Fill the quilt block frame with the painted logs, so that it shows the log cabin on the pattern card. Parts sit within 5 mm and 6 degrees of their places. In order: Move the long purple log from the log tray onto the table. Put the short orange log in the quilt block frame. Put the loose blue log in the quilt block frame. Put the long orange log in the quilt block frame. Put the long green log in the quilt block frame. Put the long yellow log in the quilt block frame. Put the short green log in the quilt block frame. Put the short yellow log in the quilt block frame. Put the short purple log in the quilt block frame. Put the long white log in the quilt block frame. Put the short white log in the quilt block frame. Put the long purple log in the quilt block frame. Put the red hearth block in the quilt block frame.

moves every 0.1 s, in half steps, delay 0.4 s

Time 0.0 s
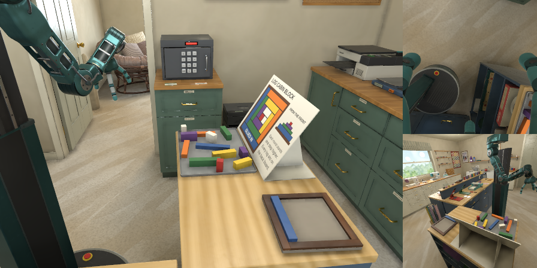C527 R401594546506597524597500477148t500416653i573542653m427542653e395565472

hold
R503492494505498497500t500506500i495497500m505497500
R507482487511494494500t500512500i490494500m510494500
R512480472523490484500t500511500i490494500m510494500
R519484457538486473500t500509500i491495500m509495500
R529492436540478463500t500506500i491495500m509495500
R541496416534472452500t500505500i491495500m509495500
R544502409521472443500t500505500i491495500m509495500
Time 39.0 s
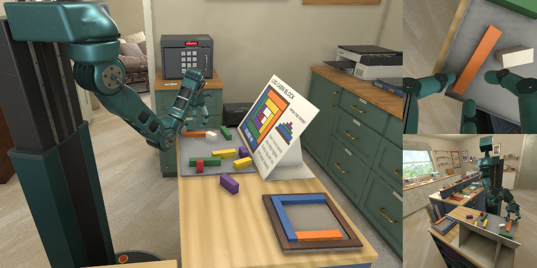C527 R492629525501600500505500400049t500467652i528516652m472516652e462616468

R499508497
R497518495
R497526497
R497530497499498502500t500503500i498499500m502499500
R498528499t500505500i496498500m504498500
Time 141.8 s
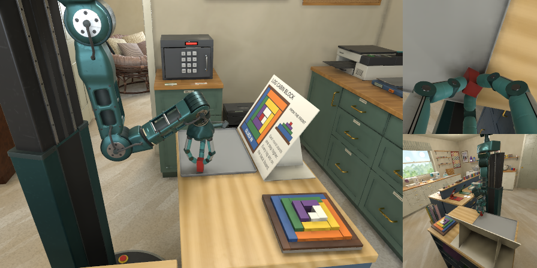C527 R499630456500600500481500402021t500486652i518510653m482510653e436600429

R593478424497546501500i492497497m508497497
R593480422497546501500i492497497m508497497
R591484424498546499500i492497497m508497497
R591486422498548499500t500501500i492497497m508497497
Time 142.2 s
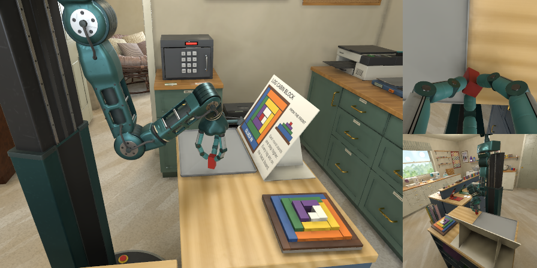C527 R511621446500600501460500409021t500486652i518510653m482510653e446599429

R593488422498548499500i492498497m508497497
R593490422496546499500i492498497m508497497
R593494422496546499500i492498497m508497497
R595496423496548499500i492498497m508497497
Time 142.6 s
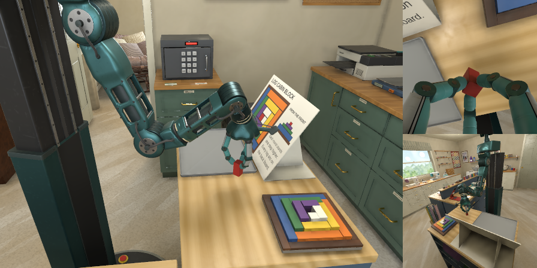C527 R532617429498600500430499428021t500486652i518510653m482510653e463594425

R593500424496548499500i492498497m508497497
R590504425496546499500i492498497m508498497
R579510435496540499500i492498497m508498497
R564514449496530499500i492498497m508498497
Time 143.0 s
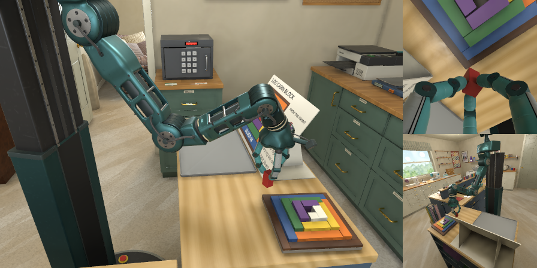C527 R552615412497600500410497457021t500485652i518510653m482510653e478586418

R541518469499520497500i492498497m508498497
R522518484499512497500i492498497m508498497
R510512495i492498497m508498497
Ri492498497m508498497
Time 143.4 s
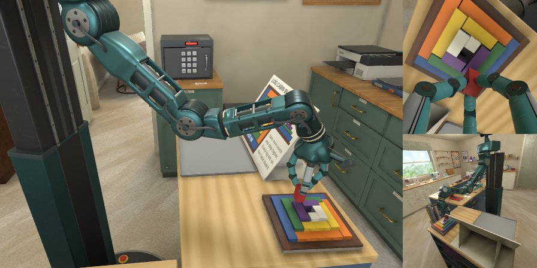C527 R571617397496600500401496488021t500485652i518510653m482510653e492573412

Ri492498497m508498497
Ri492498497m508498497
Ri492498497m508498497
Ri492498497m508498497
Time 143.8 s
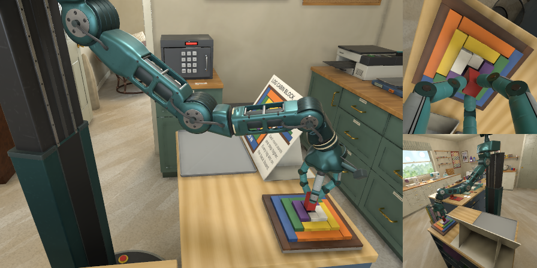C527 R575619393496600499400496496021t500485652i518510653m482510653e496567410

R500502500499500497500i492498497m508498497
R499504502499500496500i492498497m508498497
R501506503i492498497m508498497
R499512502i492498497m508498497
R500520500i492498497m508498497
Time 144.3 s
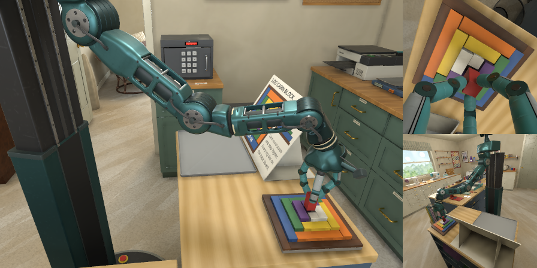C527 R575619393497600499400497496021t500485652i518510653m482510653e496568411

R500528500i492498497m508498497
R500528500i492498497m508498497
R500528500i492498497m508498497
R500524500i492498497m508498497
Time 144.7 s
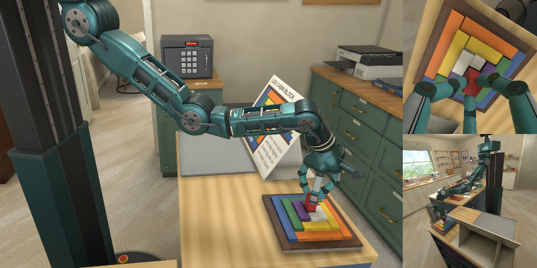C527 R576621394499600499400499496021t500485652i518510653m482510653e495569411

R500516500i492498497m508498497
R500510500t500501500i496499499m504499499
R500506500t500499500i499500500m501500500
Ri501500500m499501500
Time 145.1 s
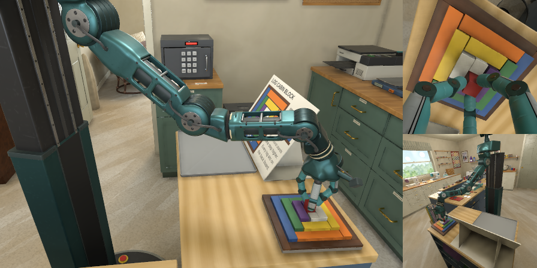C527 R576627394498600499400498496021t500485652i518510653m482510653e495569411

Rt500498500i501501500m498501500
R499502502t500497500i502501500m497501500
R499500502t500497500i503502500m497502500
R500498500t500490500i507504499m492505500
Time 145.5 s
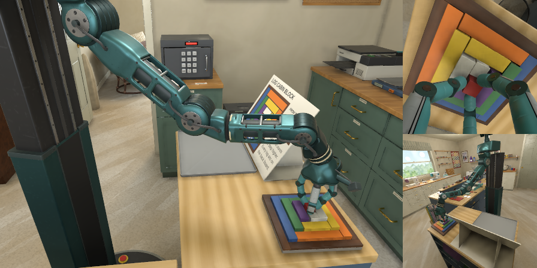C527 R576629394499600499400499496021t500485653i518511654m482510653e495569411

Rt500485500i513508499m487508499
Ri509505499m490506499
Ri504502500m497502500
Ri499499500
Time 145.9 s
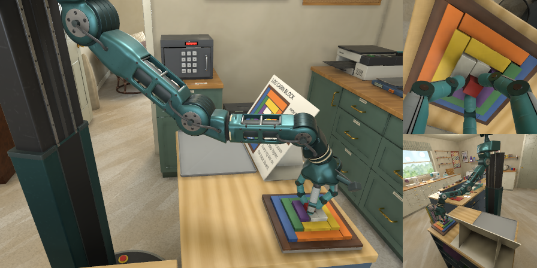C527 R576629394499600499400499496026t500482653i520512653m480512653e495569411

R499490502
R499472502
R495460509499498496500t500494500i505503500m496502500
R490456520501496490500t500490500i508505500m492504500
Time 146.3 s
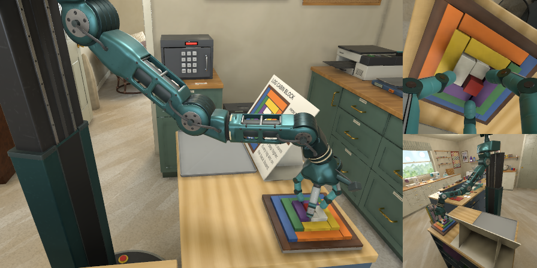C527 R576629394499600499400498496052t500468653i530517652m469518652e495569411

R480458538503492484500
R471460552503488476500
R463460566504486468500
R456458581503484463500
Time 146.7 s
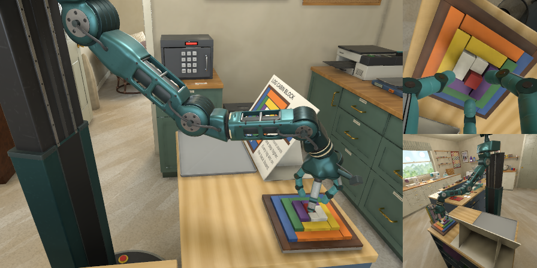C527 R576624394500600499400500496051t500466653i529517653m471517653e494571412

R452460592500482458500
R448462599500482452500
R446468605499480449500
R445474609497480449500
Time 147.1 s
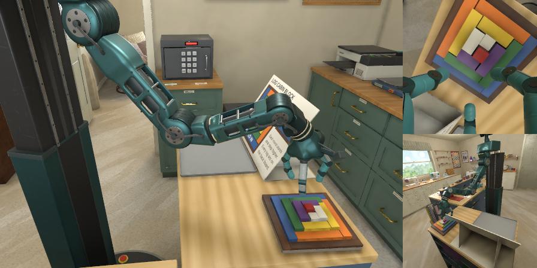C527 R570615405518598501402518488068t500458653i536521653m464521653e481583417

R448484599498482451500
R457494583496486459500
R471506560497490470500
R482516536500494481500
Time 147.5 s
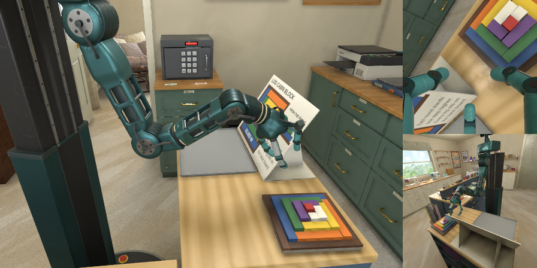C527 R560606426550586506417550475068t500457653i537521653m463521653e458596425

R493518517500498492500
hold
hold
hold
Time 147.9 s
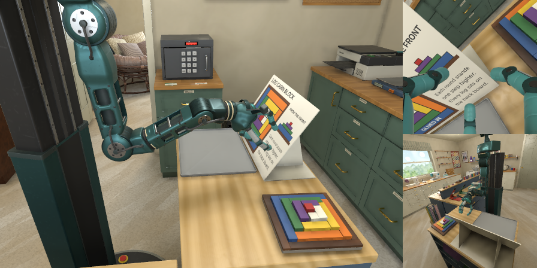C527 R551603444573567510439571465068t500457653i537521653m463521653e436600429

hold
hold
hold
hold
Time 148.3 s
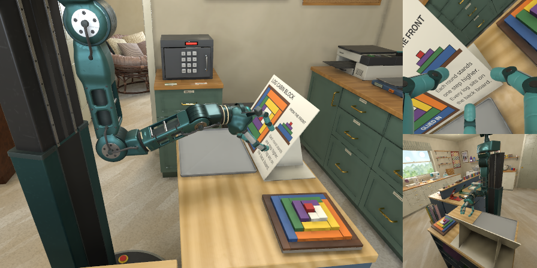C527 R550606446576565511442574465068t500457653i537521653m463521653e433600429

hold
hold
hold
hold
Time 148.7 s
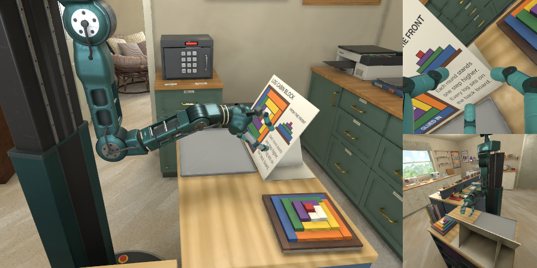C527 R550606446576565511442574465068t500457653i537521653m463521653e433600429

hold
hold
hold
hold
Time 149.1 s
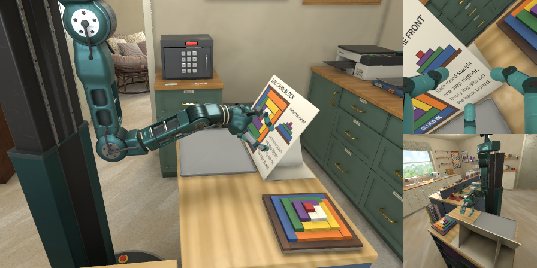C527 R550606446575565511442574465068t500457653i537521653m463521653e433600429

done
